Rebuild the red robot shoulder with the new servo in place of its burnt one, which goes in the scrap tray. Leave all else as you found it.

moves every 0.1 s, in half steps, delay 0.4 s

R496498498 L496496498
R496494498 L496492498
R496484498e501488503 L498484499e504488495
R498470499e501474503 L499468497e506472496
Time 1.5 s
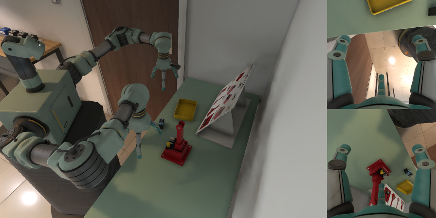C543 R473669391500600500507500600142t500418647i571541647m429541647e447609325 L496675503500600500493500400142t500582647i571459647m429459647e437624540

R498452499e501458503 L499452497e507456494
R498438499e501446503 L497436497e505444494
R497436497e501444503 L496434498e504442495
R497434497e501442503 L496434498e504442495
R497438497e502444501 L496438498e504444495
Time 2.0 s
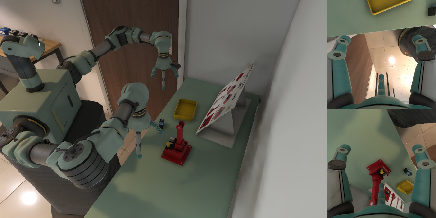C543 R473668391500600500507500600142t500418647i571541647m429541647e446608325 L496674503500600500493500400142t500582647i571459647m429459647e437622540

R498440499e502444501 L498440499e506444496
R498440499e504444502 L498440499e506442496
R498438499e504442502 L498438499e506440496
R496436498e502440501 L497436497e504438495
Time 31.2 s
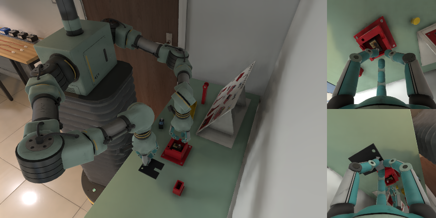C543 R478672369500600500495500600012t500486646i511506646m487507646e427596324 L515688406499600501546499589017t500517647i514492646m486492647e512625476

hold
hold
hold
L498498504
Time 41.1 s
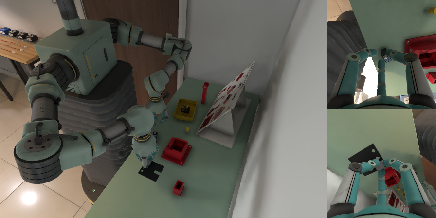C543 R478673368500600500495500600012t500486646i511506646m487507646e427596323 L486690436499600500599501484024t500520646i517490647m483490647e518624498

L494512489500500500500
hold
hold
L498500504
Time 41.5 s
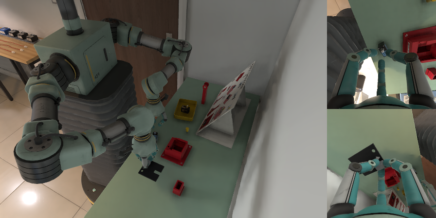C543 R478673368500600500495500600012t500486646i511506646m487507646e427596323 L484688429500600500599500483024t500520646i517490647m483490647e517623491

hold
hold
hold
hold
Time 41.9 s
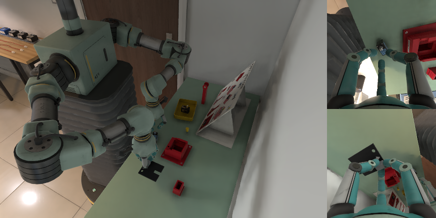C543 R478673368500600500495500600012t500486646i511506646m487507646e427596323 L484690427500600500599500483024t500520646i517490647m483490647e516624489

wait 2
L498514504
L497530503500498500500
L497544503
L497548501t500496500i496502500m504502500
L497542501i496503500m505503500
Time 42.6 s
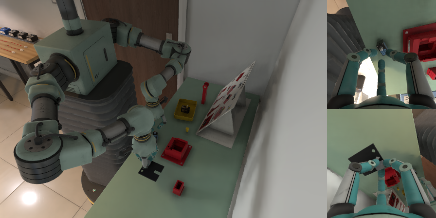C543 R478673368500600500495500600012t500486646i511506646m487507646e427596323 L484690428500600500599500483024t500520646i517490647m483490647e516625489

Rt499510495i494497497m509490494 L497532501t500495500i496503500
Lt500495500i495503500m505503500
Lt500495500i495503500m505503500
Rt499508496i496497498m507492495 Lt500495500i495503500m505503500
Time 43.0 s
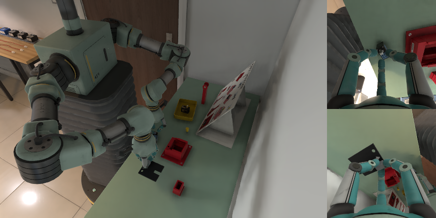C543 R478673368500600500495500600012t500486646i511506646m487507646e427596323 L483697427500600500599500484020t500518646i516491647m484491647e515628489

Rt499507497i498498499m506494496 Lt500495500i495503499
Lt500499499i497501498m503501498
Rm507493496 Lt500497498i493504496m507504496
Rt499508496 Lt500493496i489506494m511506493
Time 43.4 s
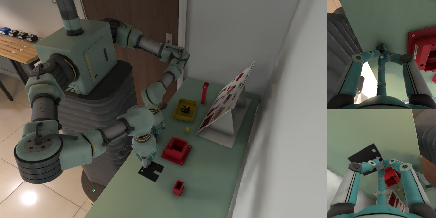C543 R478673368500600500495500600012t500486646i511507646m487507646e427596323 L483700427500600500599500484008t500512647i511494647m490494647e514631489

Lt500491496i488506493m513507493
L499488502500506500500m512506493
L502476501499514497500
L512456492500536496500t500493496i488506493
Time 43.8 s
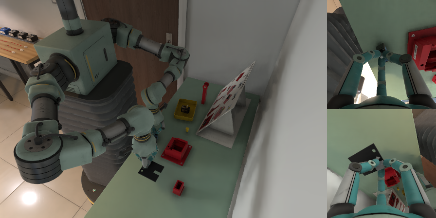C543 R478673368500600500495500600013t500486646i512507646m486507646e427596323 L483700427500600500599500484006t500511647i510495647m491495647e514631489

L525444483501558494500
L542436469500578491500
L557436460500592491500
L566442455498598490500
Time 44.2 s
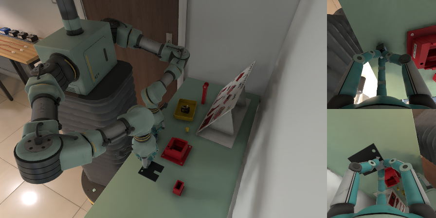C543 R478673368500600500495500600013t500486646i512507647m486507646e427596323 L483699427501600500598500480005t500510646i510495647m491495647e515630489

L567448453498602490500
L570454452496602489500
L570460452493602490500
L569466454491602491500
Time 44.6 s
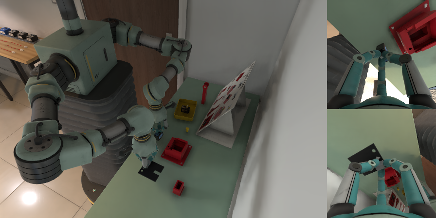C543 R478673368500600500495500600013t500486646i512507647m486507646e427596323 L490690422505600499582496443005t500510646i510495647m491496647e516619486

L563474456491604491500
L558488463490604493500
L551500468490602493500
L540518474491594496500
